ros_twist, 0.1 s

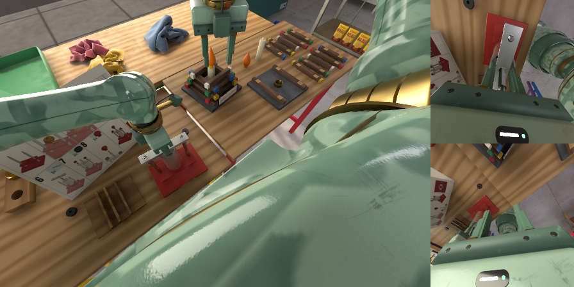R 402 -290 352, 1 1 -100, -49 -87 -1, 49. L 367 -55 191, 0 0 -100, -100 9 0, 28. Base. Head -39 62. Camera 105 -41 613, 36 -29 -88, -63 -78 0

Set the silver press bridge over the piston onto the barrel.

right_twist: {linear: {x: 0.000, y: 0.000, z: 0.000}, angular: {x: 0.00, y: 0.00, z: 0.00}}
right_gripper: {position: 0.049}
left_twist: {linear: {x: -0.003, y: 0.004, z: -0.029}, angular: {x: -0.02, y: 0.01, z: 0.00}}
left_gripper: {position: 0.018}
cmd_vel: {linear: {x: 0.000, y: 0.000}, angular: {z: 0.00}}
head: {pan: 0.00, tilt: 0.00}
